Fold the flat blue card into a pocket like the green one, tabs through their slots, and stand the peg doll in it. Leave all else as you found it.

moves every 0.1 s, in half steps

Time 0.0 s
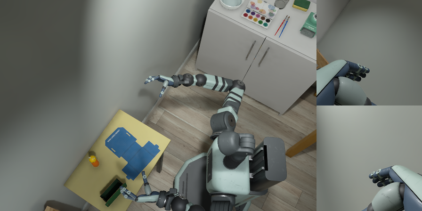C567 R503871431437496422428466560081t513490603i518589604m503590605r489590602e618903451 L486815305441495581580504559081t513510603i518411604m503411605r489410602e557836225

R502498498 L502498498
R502494498 L502496498
R502484500e500486500 L502484500e500486500
R502470500e500470500 L504470499e500470500
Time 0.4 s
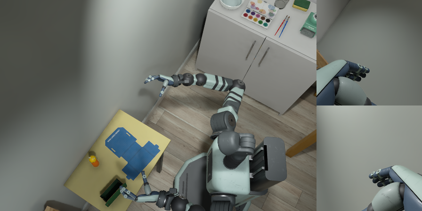C567 R503869431437496422428466560081t513490603i518589604m503590605r489590602e618902451 L486812305441496581580504559081t513510603i518411604m503411605r489410602e557835225

R502456500e500458500 L504458499e500458500
R502448498e498454502 L504448497e500454502
R502448498e498454502 L502448498e500454502
R502454498e500458500 L502454498e500458500
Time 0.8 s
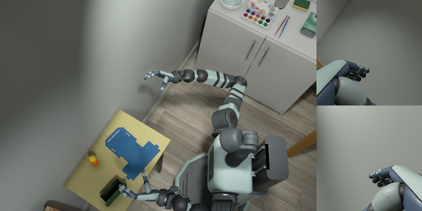C567 R503858431437497422428466560081t513490603i518589604m503590605r489590602e617893451 L486802305441496581580504559081t513510603i518411604m503411605r489410602e557826225

R502454500e500458500 L502456498e500458500
R502456500e500458500 L502456498e500458500
R502458498e500458500 L502458500e500458500
R502458498e500458500 L504458499e500458500
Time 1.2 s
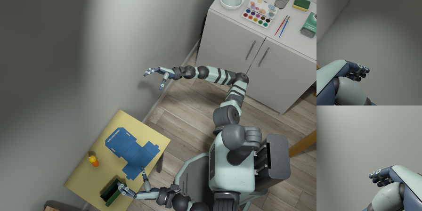C567 R502849431437496422428466560081t513490603i518589604m503590605r489590602e617884451 L486793305441496581580504559081t513510603i518411604m503411605r489410602e557817225

R502458498e500458500 L504458499e500460500
R504458499e500460500 L502460498e500462500
R504460499e500462500 L502462498e498462500
R502466498e502462498 L502466498e498464498
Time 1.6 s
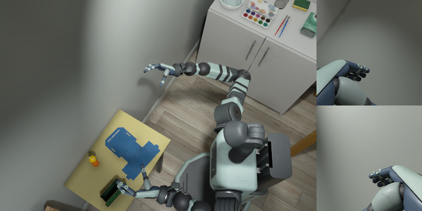C567 R503841431437496422428466560081t513490603i518589604m503590605r489590602e617875451 L486784305441496581580504559081t513510603i518411604m503411605r489410602e557808225

R502478498e502468498 L504478497e497470496
hold
L502498498
hold
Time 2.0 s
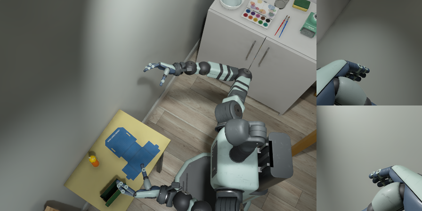C567 R503839431437496422428466560081t513490603i518589604m503590605r489590602e618871451 L486782305441496580580504559081t513510603i518411604m503411605r489410602e557804225

hold
hold
B498499499
B491492495
B480480488
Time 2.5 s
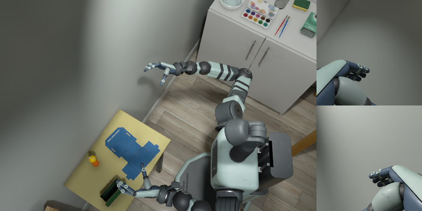C567 R504839432437497423428466560081t513490603i518589604m503590605r489590602e620871452 L486783306441496581581503559081t513510603i518411604m503411605r489410602e558804226

B469470482
L517492516 B464466479
B466468480
B474475484
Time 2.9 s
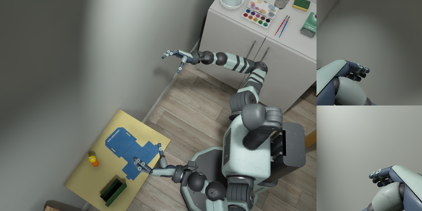C567 R527839452432496426432466565081t513490603i518589604m503590605r489590602e642871463 L503782327446496584584505554081t513510603i518411604m503411605r489410602e566804241

B485487491
hold
hold
R495498495
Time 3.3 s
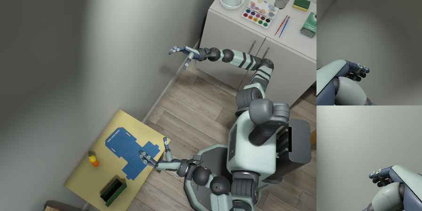C567 R531839454431497427432466565081t513490603i518589604m503590605r489590602e647871466 L504783330447495585585503553081t513510603i518411604m503411605r489410602e569805244

hold
hold
hold
hold
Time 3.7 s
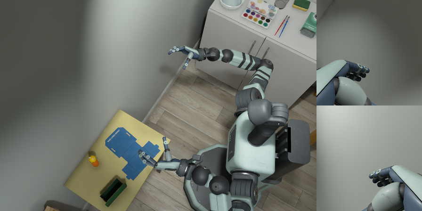C567 R531839455431496427433466565081t513490603i518589604m503590605r489590602e647871465 L505782331447496585585504553081t513510603i518411604m503411605r489410602e569804245

hold
hold
R502500498 L504500499
R496506489503498497500 L505512503496502501500
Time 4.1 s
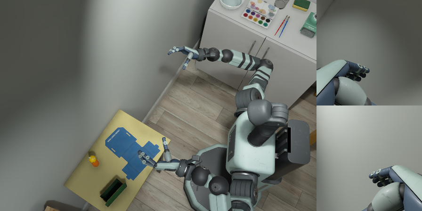C567 R531839455431496427432466565081t513490603i518589604m503590605r489590602e647871465 L504783331447496585585504553081t513510603i518411604m503411605r489410602e569804245

R482514475505496497500t500501501i500499501m500498500r500498500 L505528505492504500500t500499501i500502501m500502500r500502500
R466526454510494492500t500504501i500498501m500499500 L504552509487508497500t500497501m500501500r500503500
R452538439516492488500t500501500i500499500m500499500r500499500 L505572515483510496500t500487503i500508502m500505500r500504500
R444544428518492488500m500499500 L506586517478512494500t500497501i500502501m500503500r500502500
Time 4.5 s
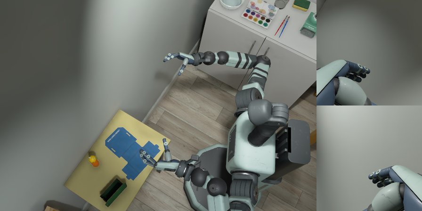C567 R524845446435506424428465560081t513492604i518587605m503589605r490588602e642867470 L505793333452505587587507548080t513506605i518415605m503413605r490413602e568807243

R441546427518492488500t500501500i500499500m500498500r500499500 L506588519477512497500t500495501i500501500m500501500r500503500
R443546426517490486500t500502501i500498501m500497500r500497500 L504584520479510496500t500489501i500505501m500502500
R446546428517490486500 L504580518481510496500t500500499i500502500m500503500r500503500
R449544433518492488500 L501580516481510496500t500502499m500501500r500503500
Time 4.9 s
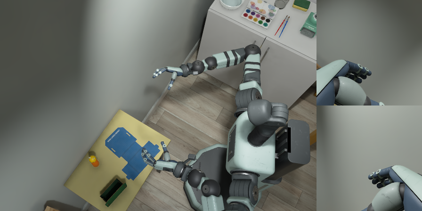C567 R511856430442522422420466550080t513493604i518586605m503586605r490586602e625853478 L506812338459520589591511539067t513497606i518419606m503416605r490416602e565812242

R452542437516494488500t500503500m500498500r500499500 L497580515481508496500t500495500i500504500m500504500r500504500
R454540438514494489500t500501500m500499500r500498500 L494586518481508496500t500501499i500500499m500503500r500502500e471526506
R456540436514494489500t500508502i500497501m500497501r500496500 L490594519481508496500t500500499i500502499m500505500r500504500e467532507
R452542430516492488500t500501500i500501500m500498500r500499500 L483598518481506496500t500501499i500502499m500505500e465536508
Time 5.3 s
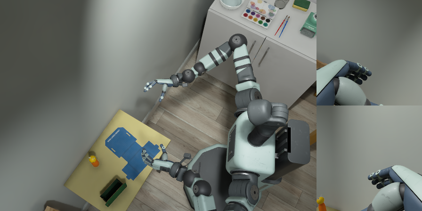C567 R501865417448535422415467542076t513496605i518584606m503584605r490583602e602834478 L504832342465534587594514532066t513499605i518420605m503420605r490420602e560818243

R450546427518492488500t500503500i500498500m500496500r500497500 L481598516481506496500t500495500i500503500m500503500r500505500
R451550423517494486500t500500499i500499500m500496500r500497500 L475598516483504496500t500499500r500501500
R452550420517494486500t500502499i500498499m500495500r500495500 L470596513485502497500t500497500i500504500m500503500r500504500
R454550420517494486500t500502500i500497499 L466594511487500497500t500497500i500505500m500505500r500504500
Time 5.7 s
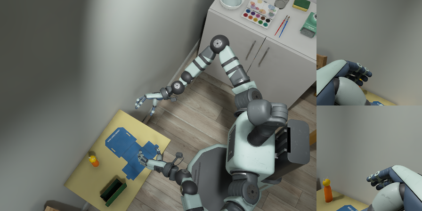C567 R490877401456550425410471533067t513499605i517579607m503579606r490579602e578826468 L498854345469546583595515527060t513496605i518424605m504423605r490424602e552826245

R457550421516496486500t500504501i500504499m500499500 L459594511489500496500t500496500i500502500m500501500r500505500
R466550426514498487500t500514501i500498500m500496500r500498500 L455594510491498496500t500486499i500507500m500504500r500504500
R473548430512498487500t500501500i500504499m500497500r500497500 L451592509493498495500t500499500i500503500m500503500r500502500
R482544436510500490500t500498499i500499499m500495500r500495500 L449588509493496495500t500499500i500504500m500505500r500503500e467546529
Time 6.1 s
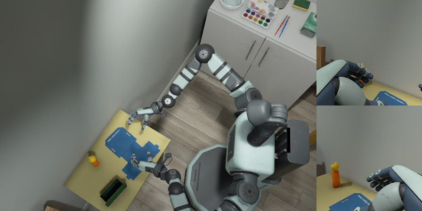C567 R482888385464562430407478528057t513508606i517579607m503575605r490576602e561824453 L488874347470553580595513527045t513487604i518431605m504428605r490429602e545835250

R492538444508502490500t500497499i500496499m500495500r500495500 L448586507495496497500t499500500i500504500m500505500r500505500
R502534453504504491500i500492499r500496500 L446582507497494497500t500497500m500505500
R510530459502504491500t500503500i500491500m500496500r500496500 L446578505497494497500t500494500i500503500m500501500r500505500
R520528467498506492500t500503500i500497500m500497500r500496500 L450572505497494497500t501484497i500508499m500504499
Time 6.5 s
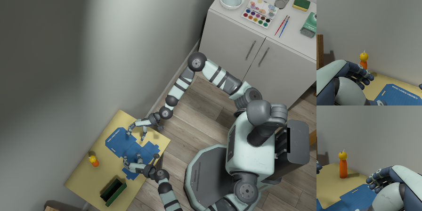C567 R481896374467567433406483529054t513505605i517572606m504570606r490571602e553825444 L476893349469556577595511531040t512486604i518434605m504433605r490435602e539844257

R525526472497508495500t500505500i500496500m500496500r500496500 L456564503499496496500t500499500i500502500m500503500
R531522475495508495500t500503500i500496500m500496500r500496500 L468542503500496498500t500497500i500503500
R534518478495508495500t500503500m500496500r500496500 L484524501t500506501i500498500m500501500
R535516484495508495500t500504500i500495500m500497500 L494508501i500499500m500501500
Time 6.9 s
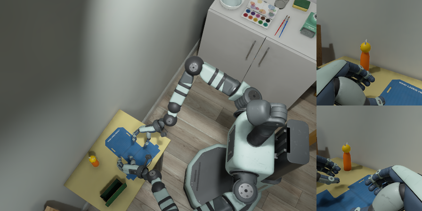C567 R487902369466566433407488536045t513509605i517568606m504565606r490566602e550828441 L468903349468557576594509533031t513481604i518438605m504436605r490436602e535848263

R530512487493506495500i500495500
R521508493495504497500t500504500
R512504497i500497499m500499499
Rt500509499i500495499m500497499
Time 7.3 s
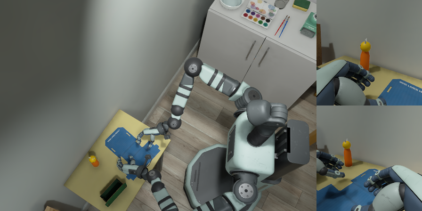C567 R491904367465565432408492539037t513513605i517562605m504563605r490564602e550830440 L468903350468557576594509533035t513484604i518437605m504437605r490436602e535849263

Rt500502500i500501500m499500500
Rm500501501
hold
hold
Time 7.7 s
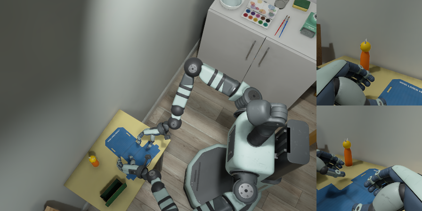C567 R491904367465565432408492539035t513516605i517563605m504563606r490564602e550830440 L468903350468557576594509533035t513484604i518437605m504437605r490436602e535849263

hold
L504498501
R502496502
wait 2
L502498500
hold
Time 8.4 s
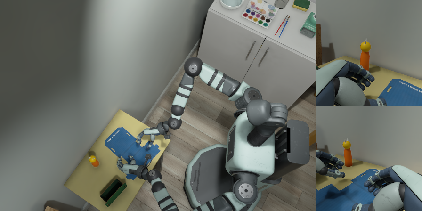C567 R491903367465565432408492539035t513516605i517563605m504563606r490564602e550830440 L468903350468557576594509533035t513484604i518437605m504437605r490436602e535848263

R504504501 L502502502
R505512503 L505512503500500498500
R508526507498502500500 L507526505
R511540512 L508540507e497530513
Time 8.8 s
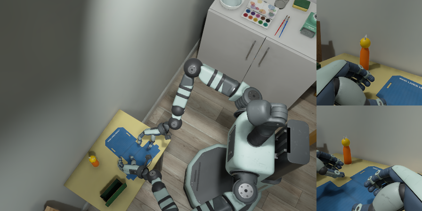C567 R492908368465564432409492540035t513516605i517563605m504563606r490564602e549832440 L469907350468557575594508533035t513484604i518437605m504437605r490436602e535850264

R511548512 L506546507
R508546509e494540501 L505542505
R505536505 L504532501
R505526503 L504520501
